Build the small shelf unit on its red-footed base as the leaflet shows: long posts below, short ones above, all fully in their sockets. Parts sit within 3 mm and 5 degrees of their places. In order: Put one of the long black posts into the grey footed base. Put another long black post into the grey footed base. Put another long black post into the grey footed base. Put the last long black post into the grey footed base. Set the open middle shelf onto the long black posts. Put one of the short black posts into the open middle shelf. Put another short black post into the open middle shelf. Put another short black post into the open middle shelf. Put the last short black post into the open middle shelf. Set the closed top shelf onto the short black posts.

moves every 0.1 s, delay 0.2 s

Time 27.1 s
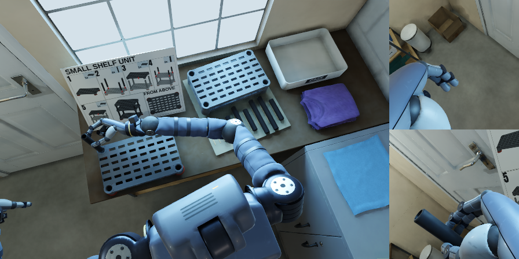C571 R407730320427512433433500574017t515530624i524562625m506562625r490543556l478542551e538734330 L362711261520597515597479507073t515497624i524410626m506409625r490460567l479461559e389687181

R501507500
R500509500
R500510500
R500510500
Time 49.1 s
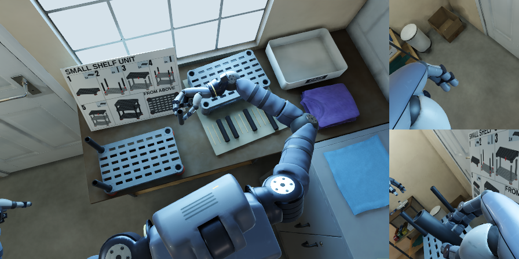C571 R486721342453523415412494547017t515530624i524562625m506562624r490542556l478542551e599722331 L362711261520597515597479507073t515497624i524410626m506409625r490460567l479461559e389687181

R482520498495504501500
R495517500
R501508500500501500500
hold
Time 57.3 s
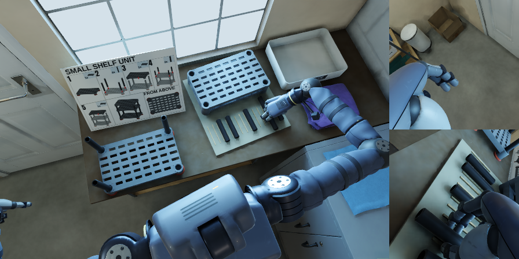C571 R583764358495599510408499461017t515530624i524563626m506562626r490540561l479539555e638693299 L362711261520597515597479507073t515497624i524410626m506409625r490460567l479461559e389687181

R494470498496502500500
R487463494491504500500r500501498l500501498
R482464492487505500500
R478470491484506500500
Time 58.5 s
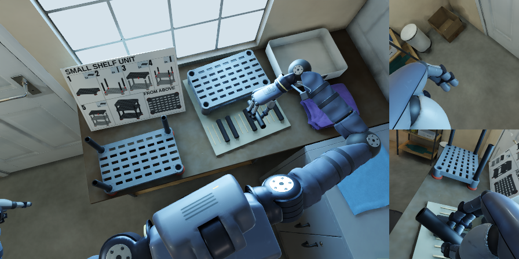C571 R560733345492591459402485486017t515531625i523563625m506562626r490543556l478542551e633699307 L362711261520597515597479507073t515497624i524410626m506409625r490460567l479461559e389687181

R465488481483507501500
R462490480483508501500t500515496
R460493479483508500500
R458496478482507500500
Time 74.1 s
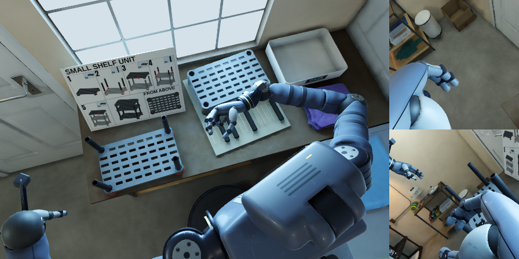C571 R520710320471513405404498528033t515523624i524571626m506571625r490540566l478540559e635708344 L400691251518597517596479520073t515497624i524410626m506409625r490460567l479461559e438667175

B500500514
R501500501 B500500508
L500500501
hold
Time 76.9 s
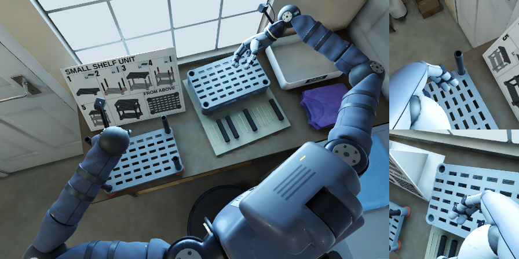C571 R546712390456543421459568560057t515511624i524583626m506583625r490540566l478540559e635679357 L440702317522587544592466521073t515497624i524410626m506409625r490460567l479461559e416668233

R517500524504512486500 L525506549500500497500
R517500524504512486500 L525506548501500497500
R518501523504513486500 L526508547500501496500
R517502521504513487500e497491502 L528510547499501496500
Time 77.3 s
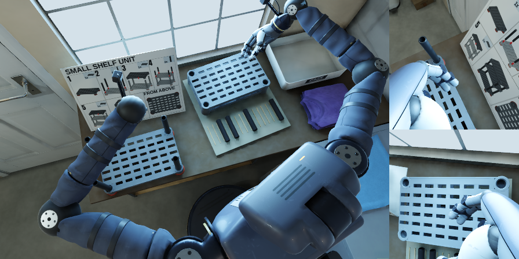C571 R553713401452556433485570569057t515511624i524583626m506583625r490540566l478540559e635675357 L450705338527586543590462521073t515497624i524410626m506409625r490460567l479461559e420669256

R517505517503512487500e497492502 L531512544499500497500
R517509513503511487500e499492501 L535515540498500497500
R516513507503510488500e501496500 L539519534496500496500
R515515502502509489500e503501498 L542521529494500496500
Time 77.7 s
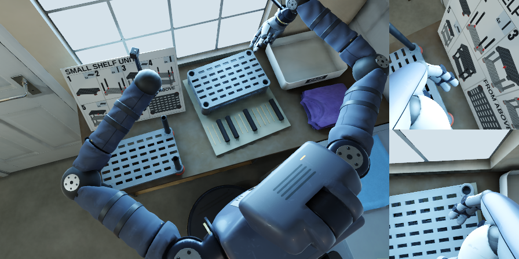C571 R561714411453569445512567573057t515511624i524583626m506583625r490540566l478540559e634672358 L462709358532585541588457521073t515497624i524410626m506409625r490460567l479461559e430671276

R514519496501507491500e505504497 L544524522493500496500
R514521492500506492500e507504496 L545526517493500497500
R513523490500506492500e507504496 L545528514493500497500
R512523489500506492500e507502496 L545528512492500497500
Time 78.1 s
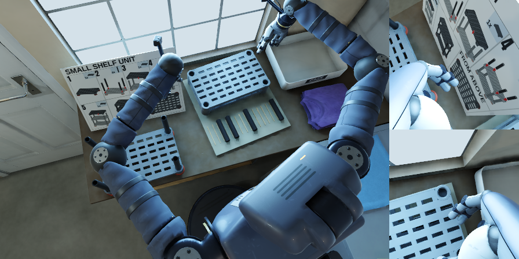C571 R568722412458578453534561572057t515511624i524583626m506583625r490540566l478540559e636672357 L483719372537587532585454526073t515497624i524410626m506409625r490460567l479461559e450675295

R511522489500505493500e507503496 L544526512492500496500e542506521
R510519490500504494500 L540525511493500496500e541501519
R508515492500503495500 L530519508495500498500e534501514
R505510494500503496500 L520512505496500499500e525502508
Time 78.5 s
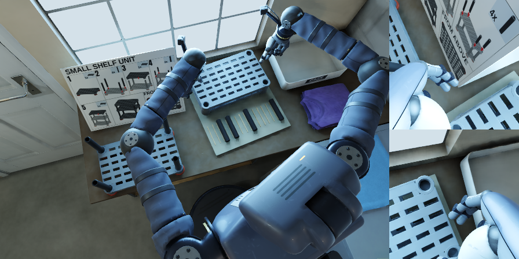C571 R573731409463582456545557569057t515511624i524583626m506583625r490540566l478540559e638673356 L500730376541588523583453531073t515497624i524410626m506409625r490460567l479461559e463678302

R502505497 L510505502
hold
hold
hold
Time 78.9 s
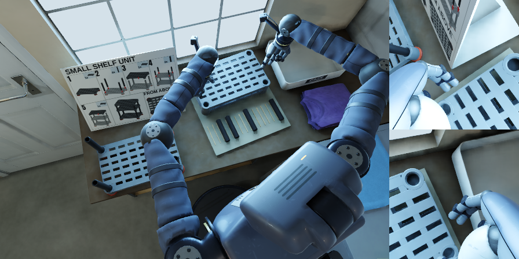C571 R576736406466584458551554567057t515511624i524583626m506583625r490540566l478540559e639674355 L510736379543588517582453533073t515497624i524410626m506409625r490460567l479461559e475679307

R500507499 L500507500
R500514499 L500514500
R500521500 L499521500
R499524501 L499524500
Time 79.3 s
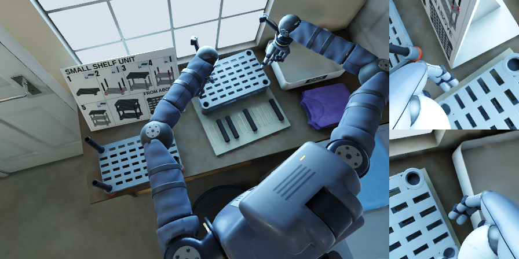C571 R575737406466584458551554567057t515511624i524583626m506583625r490540566l478540559e639674355 L509737379543588518582453533073t515497624i524410626m506409625r490460567l479461559e474679307

R499525500 L499525499
R498522499 L501522499
R495514498 L503515501
R493507496 L506507502
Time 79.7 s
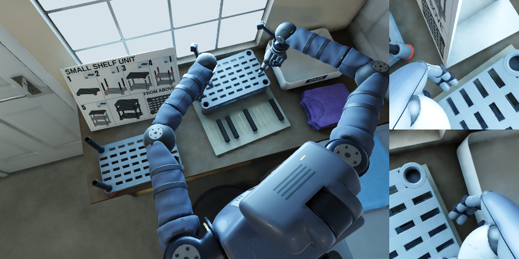C571 R575747406466584458551554567057t515511624i524583626m506583625r490540566l478540559e638678355 L509747378543588518582453533073t515497624i524410626m506409625r490460567l479461559e476685306

R491502496 L506502502
R491500496 L506500502
hold
hold
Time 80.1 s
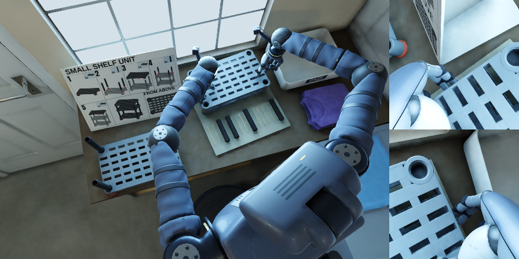C571 R573751405466584458551554567057t515511624i524583626m506583625r490540566l478540559e636679356 L511751379543588518582453533073t515497624i524410626m506409625r490460567l479461559e479687306

hold
Ri500498500 Lt500491500i499500500m500508500
Lt500497500i499502500m500501500r500499499
Lt500493500i499505500m500503499r500499498l500500499
Ri500497500 Lt500490500i500508501m500505499r500500497l500500497
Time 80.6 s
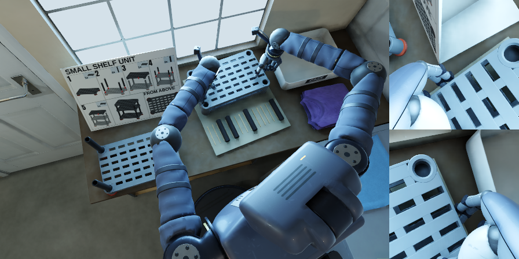C571 R572751405466584458551554567058t515511624i524585625m506583625r490540566l478540559e636679356 L512751380543588518582453533071t515495624i524408625m506410625r490460567l479461559e480687307

R499500499 Lt500486499i500509500m500508499r500500497
Ri501497500 Li500508501r500500497l501499497
Lt501487498i500513499m500511499r500500497
Ri501496500 L501500500t501487498r500500497l501499498
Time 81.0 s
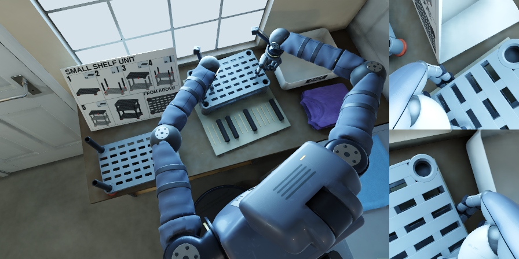C571 R571751405466584458551554567059t515510624i523585625m506583625r490540566l478540559e636679356 L512751380543588518582453533056t515484624i524412626m506414625r490460564l479461557e480687307

R499496499 L501496500500500500500i499513499m500510499r500500497l500500498
R499488499 L502489500i499511500l500500498
R499482500i500494500 L502483500t501490499i499509500m500506499r500499497l500500498
R499480499 L503482499t501493499i500506500m500504499l500499498
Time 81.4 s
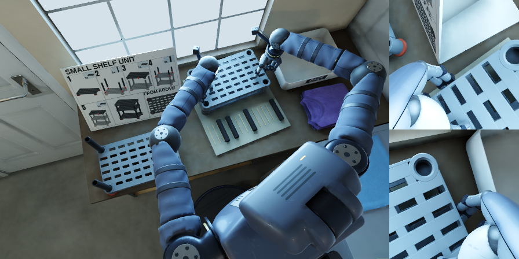C571 R572751405466584458551554567059t515510624i524586625m506583625r490540566l478540559e636679356 L512750380544588518581452534051t515483624i524415625m506418625r490460560l479460554e479687307

R499485498i500492500e502492500 L502486499t501496500i500505500m500503500r500499498e501489502
R499492499 L502493499t501498500i500504500m500502500r500499498
R498497499i500491500 Lt500499500r500499499
R498499499
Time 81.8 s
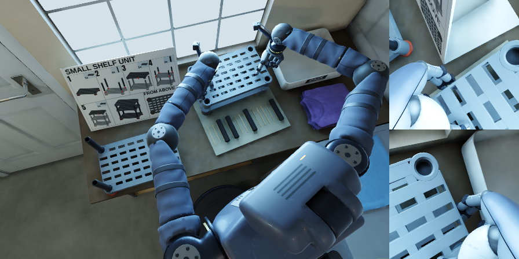C571 R572744405466584458551554567059t515510624i524586625m506583625r490540566l478540559e637677356 L512744380544588518581452534051t515483624i524416625m506418625r490459558l478459552e478683307

Ri500492500 L502500500r500499501l500500501
R498494497i500492500 L502495498t501498500
R498486494i500492500 L502487495t501497500
R497474490i500491500 L501475490m500504499r499499499
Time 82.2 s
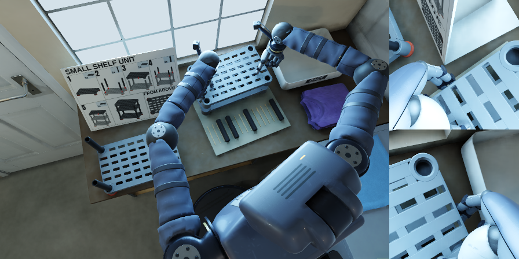C571 R572744405466584458551554567059t515510624i524585625m506583625r490540566l478540559e637676356 L511743380544588518581453534052t515483624i524415625m506418625r490458557l478459552e478682307

R497462485 L501463486500500500500t501496500i499506500l500500499e483479498
R497452481 L501455483e481469497
R497448479 L500451480r500500499l500499499e481463496
R493449476500499499500e503492498 L496452477499501500500e479464492
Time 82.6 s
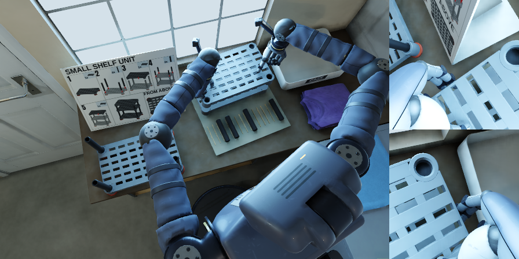C571 R571734402466584458551554567058t515510624i523584625m506583625r490540566l478540559e639674355 L511734376544588518581452534052t515483624i524415625m506418625r490457557l478459552e472678306

R487453473e500487502 L490455474e476469488
R477462469e493485504 L481463471e470473483
R468472465500500500500 L471474468499501500500e464476477
R461483462i501492499 L464486466499502500500e461483472
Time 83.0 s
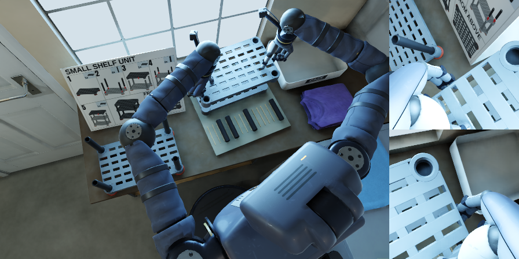C571 R569714392466585458552553567058t515510624i523583625m506583625r490540566l478540559e641669354 L509714367545587519581452533052t515483624i523415625m506418625r490457556l478458551e462664302

R458492462499501500500 L460494465
R456498463i501493500 L459499466499502501500
R456500463 L459501467
R457500463500500501500e466495514 L459502468499502501500
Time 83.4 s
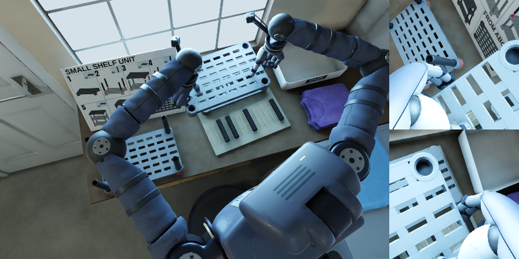C571 R555707378466585459553553566057t515510624i524582625m506583625r490540566l478540559e634666358 L495707353546587518581451532052t515483624i523415625m506418625r490457556l478458551e445657290

R457500462500501501500i500493500 L459501467499502501500
R456500462 L459501466
R455500462 L458501466499501501500e475500457
R456500463500500501500 L458502467499502501500e478500456
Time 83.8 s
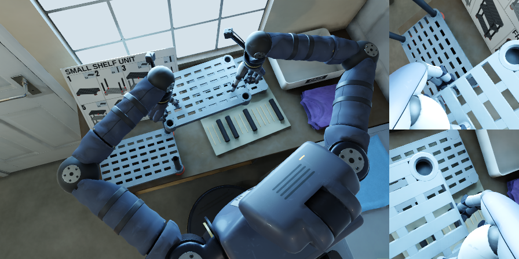C571 R537707363465585459554553565058t515510624i524583625m506583625r490540566l478540559e620664364 L477707340546587517582451531051t515483624i523415625m506418625r490457556l478458551e430659274

R456500463500501501500 L458502467e481503455
R456501463 L459502467499502501500e485504456
R456500463500501501500i499492500e448487498 L459501467e488503455
R457500463e447483493 L459501467
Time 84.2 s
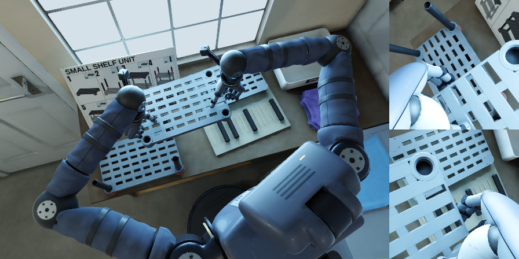C571 R519707348465585460555553564058t515510624i524584625m506583625r490540566l478540559e600663368 L458708326546587516582451529051t515483624i523415625m506418625r490457556l478458551e420660255

R457499464500501501500 L459501466500502501500
R457500464 L459502466
R456500463500501501500 L459501467499502502500
R457501464 L460502469
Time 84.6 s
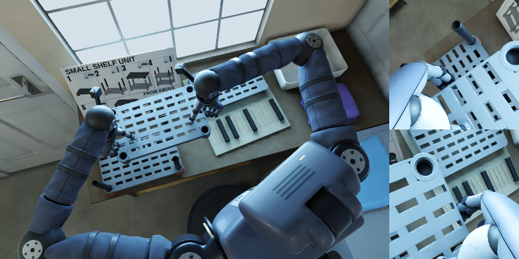C571 R502708333464584460556554563058t515510624i523583625m506583625r490540566l478540559e578658365 L440708312547587516582451528051t515483624i523415625m506418625r490457556l478458551e416662234

R460501466500501501500i501493500 L462502470
R468503473 L470504475500501501500
R478507482 L482508484
R489507491 L493508493499501502500
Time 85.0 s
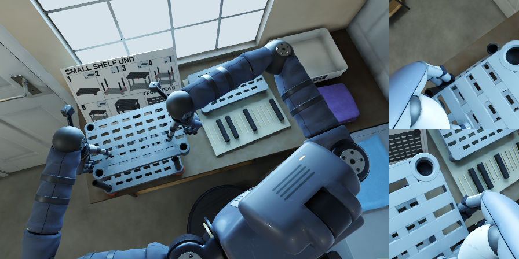C571 R485709318464585461557553562058t515510624i523583625m506583625r490540566l478540559e557658358 L423709298547587515583451527052t515483624i523415625m506418625r490457556l478458551e416664218

R496504498500500501500 L499505499
Ri500493500
hold
hold
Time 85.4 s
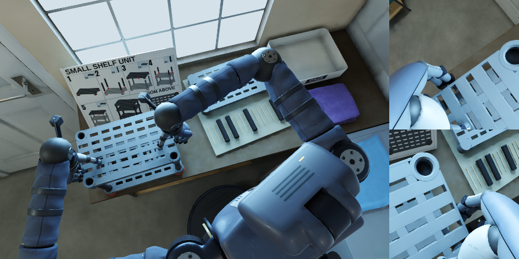C571 R479711313463584461558554562058t515510624i524583625m506583625r490540566l478540559e551659354 L417712293547587514583451526052t515483624i523415625m506418625r490457556l478458551e417666213

R499502498 L503503500
R500505499500500501500 L503506501499501501500
R500507500e501502501 L504508502
R500508500e500500500 L503509502
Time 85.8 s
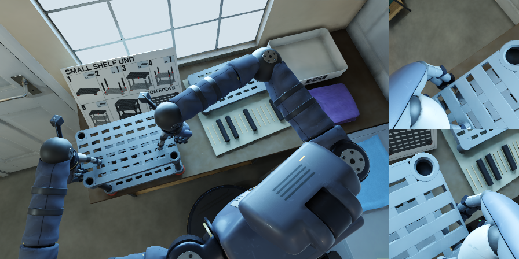C571 R479712313463584461558554562058t515510624i524583626m506583625r490540566l478540559e551660354 L417712293547587514583451526051t515483624i523415625m506418625r490457556l478458551e417666213

R499509500 L503510501
R499509499 L502511499
R498508499 L502509499
R499506500i500493499 L502507500
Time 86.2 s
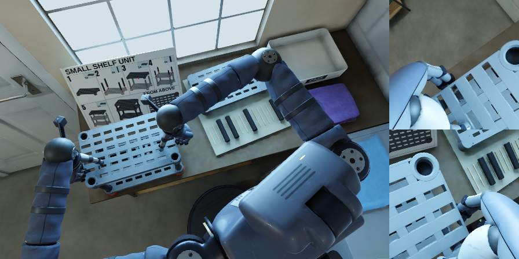C571 R479716313463584461558554561058t515510624i524584626m506583625r490540566l478540559e551661355 L417716294547587513583451526051t515483624i523415625m506418625r490457556l478458551e417667213

L503504501
R499500500
R499499499500500500500
hold
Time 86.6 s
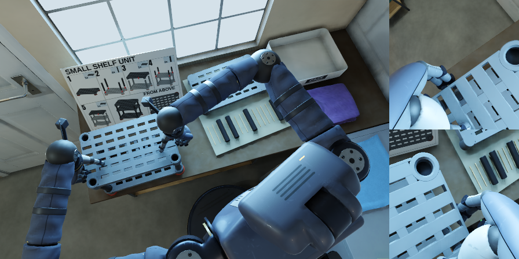C571 R479718313463584461558554561057t515510624i524583625m506583625r490540566l478540559e551662355 L417718294547587514583451526051t515483624i523415625m506418625r490457556l478458551e417667213

Ri501494500
R498500500 L502502500t501500500i500503500m500501500r500501502l501501501
Ri501494501 Lt500508500i500498500m500496500r500503504l501502505
R499501500 L502503500t500513500i500495500m500492500r500502508
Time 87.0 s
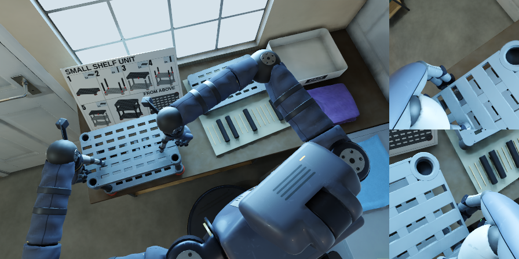C571 R479719313463584461558554561058t515510624i524583625m506583625r490540566l478540559e551662355 L417718294547587514583451526051t515483624i523415625m506418625r490457556l478458551e417667213

R500501500i500495501 L501503500t500513500i500495500m500492500r500501507
R507500502 L494501498t500510500l500500502
R515498505i499499500 L486498495i500499500m500499500r500500502l500500502e501497497
R520496507i499503499 L481496494t500501500e502495494
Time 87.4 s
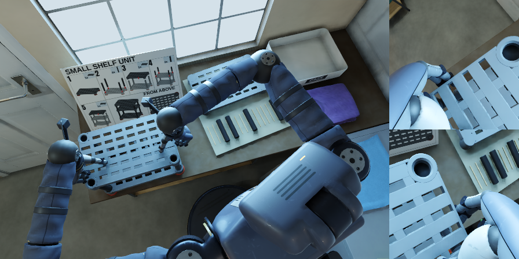C571 R479719313463584461558554561056t515510624i525579626m506583625r490540566l478540559e551663355 L417719294546588513584452526069t515494624i524410625m506411625r490460563l478460556e417667213

R523495507i500504499 L479495493t500498500r500500501l500500502
R528489508i500505500 L474489492i500501500
R530483509 L470483491
R526484508 L474484492l501501501
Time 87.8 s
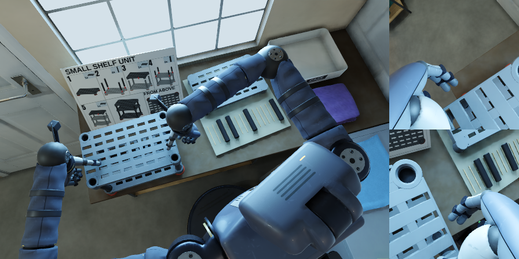C571 R486718315462584461558554561056t515510624i524580625m506583625r490540566l478540559e557662358 L410718291546588513584452526074t515498624i524409625m506410625r490460566l478460558e417666211

R519488506 L482487494
R510493503 L490493497
hold
R500500500
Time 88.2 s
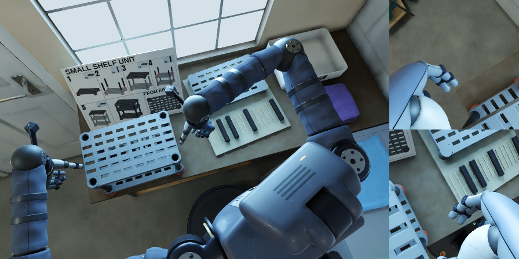C571 R497711318462584461558554561058t515510624i524584626m506583625r490540566l478540559e567659362 L400712288546588513584452526072t515497624i524410625m506410625r490460566l479461560e418665210

hold
R501501501500499500500t500505500i500496500m500496500
R502503505499496501500t500513500i500488500m500488500 L500499499
R504505510499492501500m500488500 L498498498
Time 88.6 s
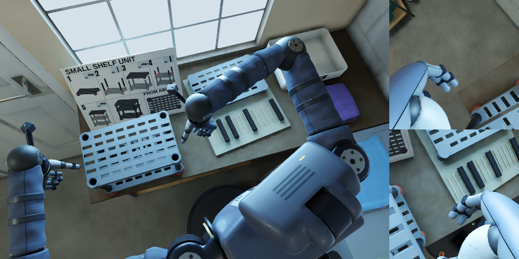C571 R498711319463584461558554561058t515510624i524584626m506583625r490540566l478540559e568659363 L398711288546588513584452526072t515497624i524410625m506410625r490460566l479461560e418665210

R507508516499487502500t500510500i500489500m500489500 L496498497
R508510519498483502500t500503499i500497499m500498499 L496498496
R509511521498481502500t499500500i500496500m500497500 L495497496
R508511522498481503500t500501500i500498500 L495497496
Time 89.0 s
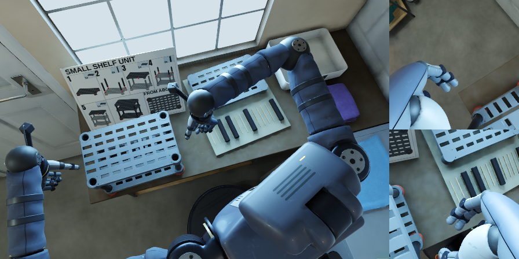C571 R499713323466583456549556567033t515523624i524571626m506571625r490540566l478540559e573661364 L398711287546588513584452526072t515497624i524410625m506410625r490460566l479461560e418665210

R508511520499482503500t501507499i499494499m500495499r500500498l501500499 L495497496
R508511519499482503500t500501500i500499500m500499500r500500501l501499501 L495498496
R508511517499481503500t500505499i500497499m500497499r500500499l501500500 L495498496
R508510516500481503500t500498501i500502501m500502501r500500501l500500501 L495498496
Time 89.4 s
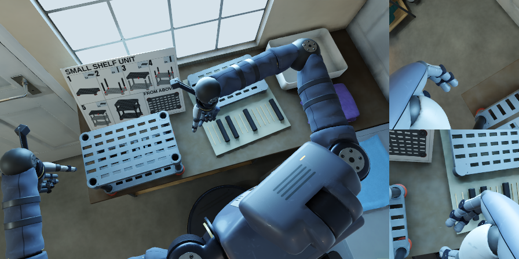C571 R503717331477580445527559576027t515525624i524567625m506567625r490540565l478540559e582666367 L395710285546588513584452526072t515497624i524410625m506410625r490460566l479461560e418665209

R508509514501482503500e514503501 L496498496
R508509512501482503500t500498501 L496498496
R508509510502482503500 L496498497
R508509509502481504500 L496498497
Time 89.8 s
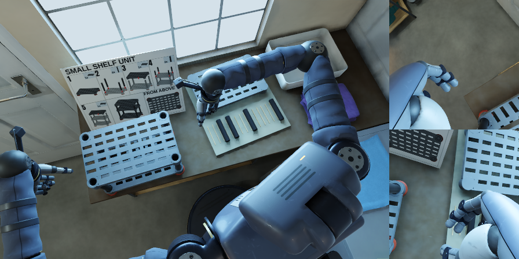C571 R507722338489579440503560580026t515526624i523567626m506567625r490540566l479539559e590669368 L393709284546588513584452526072t515497624i524410625m506410625r490460566l479461560e418665208

R508508508502481504500 L497498497
R508508506503482504500 L497498497
R508507504504482504500 L498498498500500501500
R508507502504482504500 L498499498
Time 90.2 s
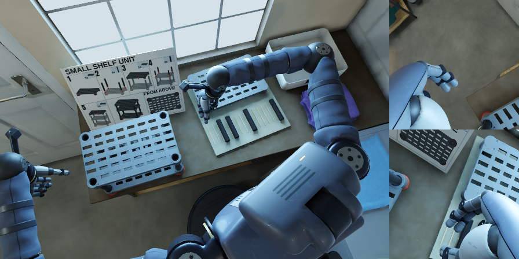C571 R511726342502581441478558578027t515526625i523567626m506568625r490540566l479539560e595672368 L392708282546588513584452526072t515497624i524410625m506410625r490460566l479461560e418665207

R508507500504483505500 L498499498
R508506499504483505500 L497499498
R508506498505483505500e513501499 L497499498
R508506496505483505500e513500499 L498499498
